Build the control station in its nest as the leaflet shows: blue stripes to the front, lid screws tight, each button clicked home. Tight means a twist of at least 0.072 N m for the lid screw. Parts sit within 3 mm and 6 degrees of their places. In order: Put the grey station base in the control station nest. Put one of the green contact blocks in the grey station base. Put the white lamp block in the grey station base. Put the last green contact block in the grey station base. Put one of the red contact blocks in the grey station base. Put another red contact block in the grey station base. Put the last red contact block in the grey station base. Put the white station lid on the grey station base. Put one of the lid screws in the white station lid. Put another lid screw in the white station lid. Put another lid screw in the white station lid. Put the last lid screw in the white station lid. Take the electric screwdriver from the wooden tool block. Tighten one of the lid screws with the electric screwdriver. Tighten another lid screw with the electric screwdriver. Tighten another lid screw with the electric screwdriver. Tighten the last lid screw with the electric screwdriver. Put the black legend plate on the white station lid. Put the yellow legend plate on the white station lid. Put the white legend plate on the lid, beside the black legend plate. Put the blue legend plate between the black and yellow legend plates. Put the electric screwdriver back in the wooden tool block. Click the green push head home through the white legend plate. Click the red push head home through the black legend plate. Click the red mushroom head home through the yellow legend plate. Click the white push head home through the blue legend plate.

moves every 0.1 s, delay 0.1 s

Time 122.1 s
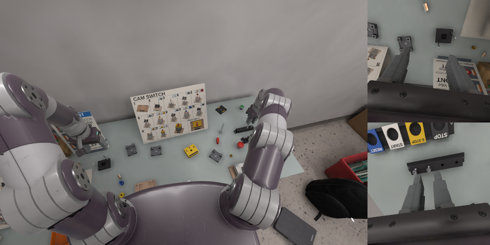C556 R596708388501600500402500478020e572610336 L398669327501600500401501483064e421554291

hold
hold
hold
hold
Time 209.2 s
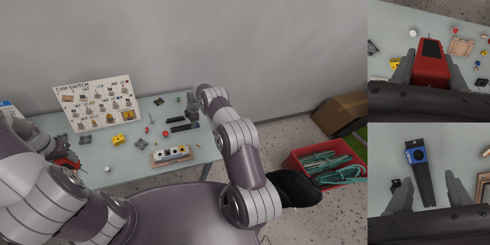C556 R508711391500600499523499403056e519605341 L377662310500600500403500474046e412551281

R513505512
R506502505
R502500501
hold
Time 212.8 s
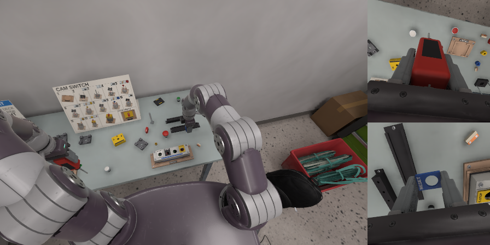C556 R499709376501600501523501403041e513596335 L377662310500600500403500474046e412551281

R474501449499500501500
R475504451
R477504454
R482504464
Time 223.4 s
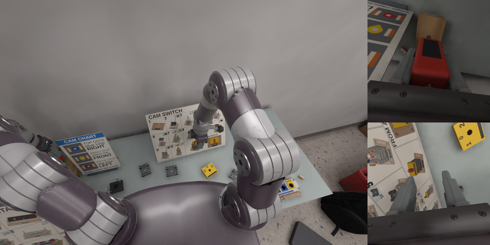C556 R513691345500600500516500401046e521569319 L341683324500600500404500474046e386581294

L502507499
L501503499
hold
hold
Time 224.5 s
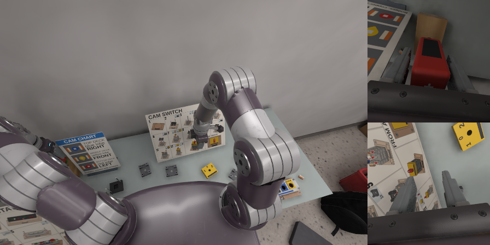C556 R513691345500600500516500401046e521569319 L340687324500600500404500474060e384584294

L502497499
L502492499
L501484499
L501475499
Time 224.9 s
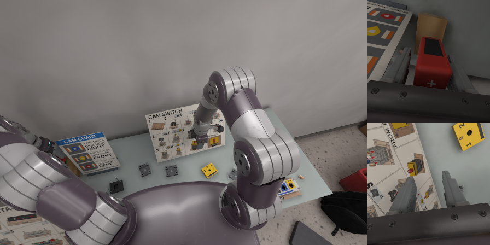C556 R513691345500600500516500401046e521569319 L341685324500600500404500474060e385583294

L502468499
L502464499
L501464499
L501467499
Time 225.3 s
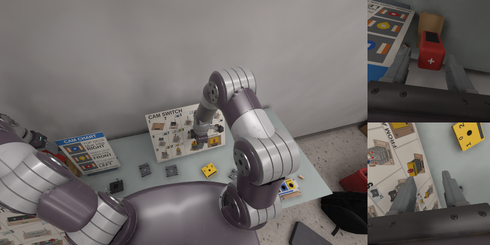C556 R513691345500600500516500401046e521569319 L341671324500600500404500474060e388575292

L505473496500500500486
L512477491
L519479491
L524481495
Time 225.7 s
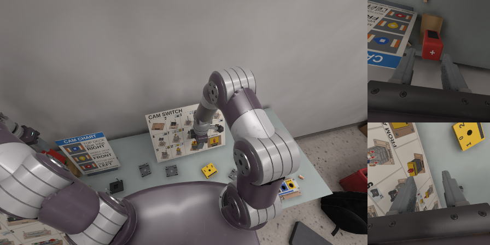C556 R513691345500600500516500401046e521569319 L344661322500600500404500474046e392567289

L522485500
L517489501
L511494500
L505497500
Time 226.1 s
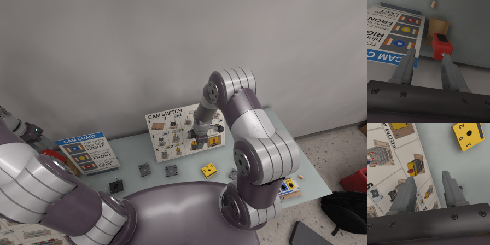C556 R513691345500600500516500401046e521569319 L351655322499600500404499474046e398560288

hold
hold
hold
B500498501
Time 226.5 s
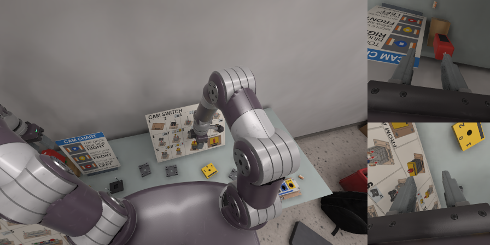C556 R513691345500600500516500401046e521569319 L352655322500600500404500474046e399560287

B499490503
B498480507
B497469510
B496459513
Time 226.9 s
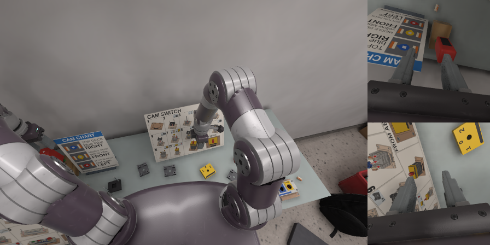C556 R514691345501600500516500401046e522569319 L353655322500600500404500474046e400559288

B496450517
B496444519
B495438521
B494434522
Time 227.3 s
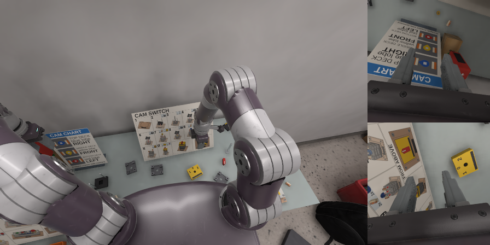C556 R513691345500600500516500401046e519569319 L352655322500600500404500474046e397559288

B494432523
L502498498500500500500 B495433523
B495434522
B495437521
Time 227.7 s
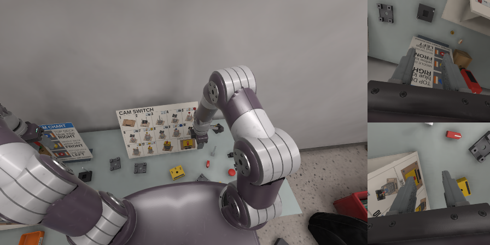C556 R513691345500600500516500401046e518569319 L352654322500600500404500474046e395560289

B495442519
B496450517
B496458514
B497467511
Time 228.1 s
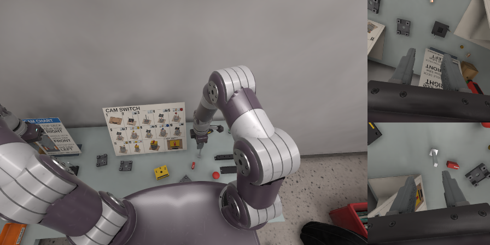C556 R512691345500600500516500401046e518569319 L351654322500600500404500474046e395560288

B498477508
B499489504
hold
hold
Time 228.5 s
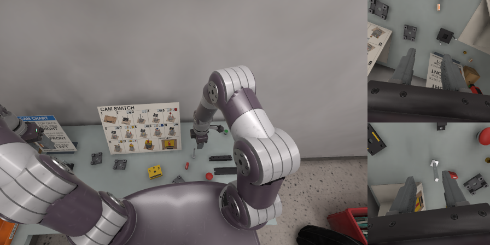C556 R512691345500600500516500401046e519569319 L351654322500600500404500474046e397560287

hold
hold
hold
hold
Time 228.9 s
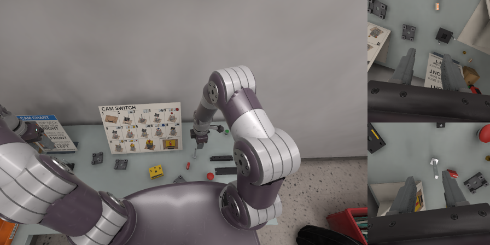C556 R513691345500600500516500401046e521569319 L352655322500600500404500474046e400560287

hold
hold
hold
R503499500
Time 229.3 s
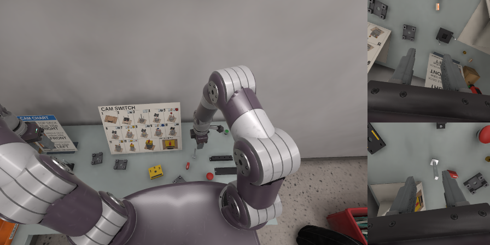C556 R513691345500600500516500401046e521569319 L352655322500600500404500474046e399560287

R511500506
R522501514
R533503522
R540505528
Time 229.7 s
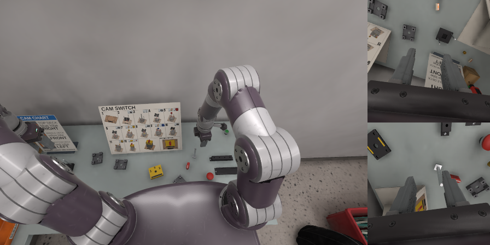C556 R519691349500600500517500401046e524570321 L352655322500600500404500474046e399560288

R543508530
R543510530
R542514529
R541518529
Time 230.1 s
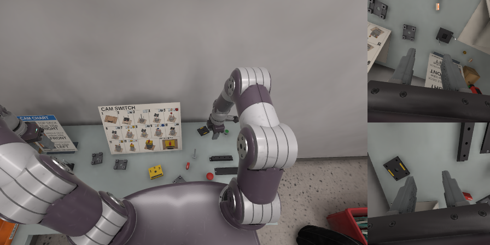C556 R536696362499600499516499401046e535575328 L352655322500600500404500474046e399560287

R541521528
R540523527
R537524525501499499500
R532522522
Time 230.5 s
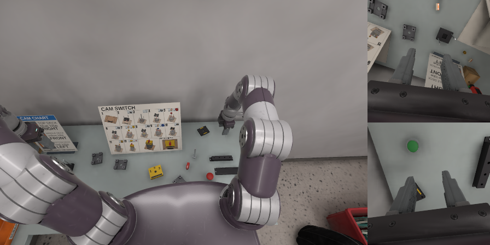C556 R552705374499600499517499401046e546588335 L352655322500600500404500474046e399560287

R524517517
R516511511
R508505505
hold
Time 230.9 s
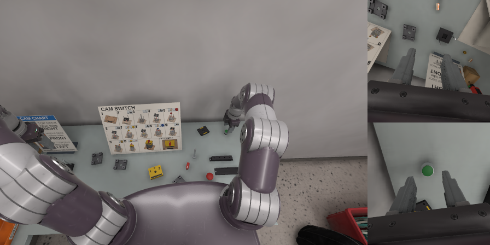C556 R561712380499600499517499402046e552599338 L351655322500600500404500474046e399560287

hold
hold
R501508499
R501516499
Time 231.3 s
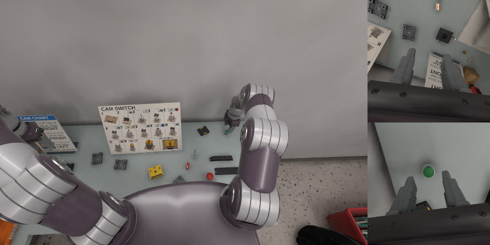C556 R562712381500600500517500402046e552599339 L352655322500600500404500474046e399560287

R501518499
R500517499501500500500
R500515499
R500511499
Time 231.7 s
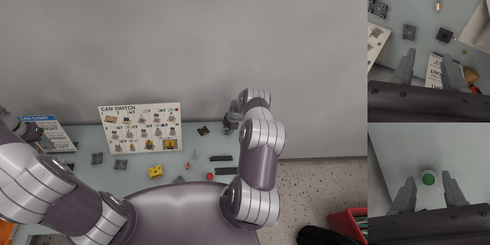C556 R561720380500600500517500402046e553605340 L352655322500600500404500474046e399560287

R501506499
hold
hold
R500499499500500500460
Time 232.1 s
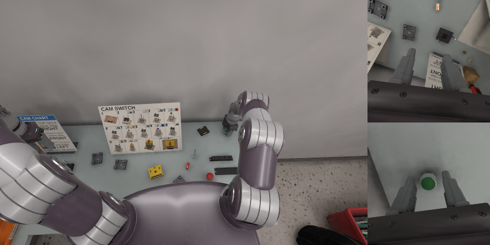C556 R562723380500600500517500402046e553609340 L352655322500600500404500474046e399560287

R500499499500500500460
R500499500500500500465
hold
R501499499
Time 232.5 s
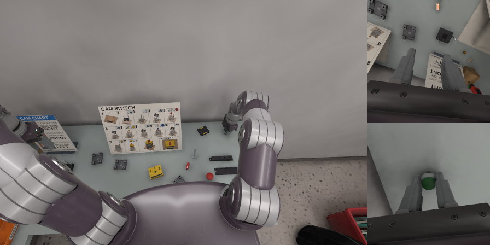C556 R561723380500600500517500402027e553609340 L352655322500600500404500474046e399560287

hold
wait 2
R500495499
R500490499
R500484499
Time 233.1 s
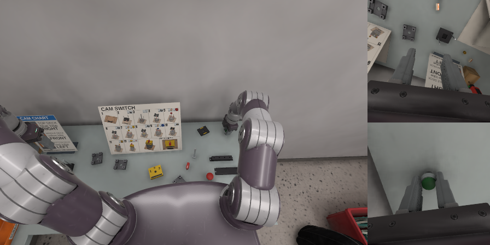C556 R562722380500600500517500402027e553608340 L352655322500600500404500474046e399560287

R498479498
R486475495500501500500
R471473491500503500500
R459474488500503500500
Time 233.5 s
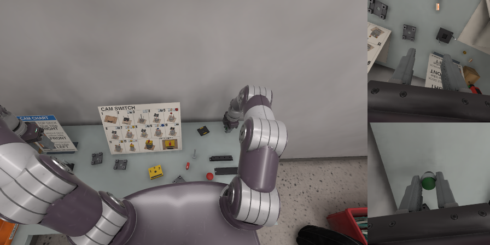C556 R559714380500600501517501401027e551600339 L351655322500600500404500474046e398560287

R453477486499503501500
R452483485499503501500
R456489487499503501500
R466495490499503501500
